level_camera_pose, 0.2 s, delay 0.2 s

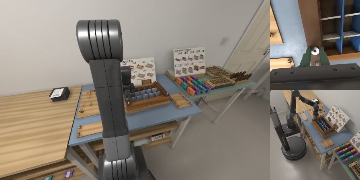R -61 526 558, 0 100 0, 97 0 26, 22. Base. Camera 1490, 0 62 78, 100 0 0
R485631389500600500597500526022 B500500500

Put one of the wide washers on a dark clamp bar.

R485631389500600500597500526037
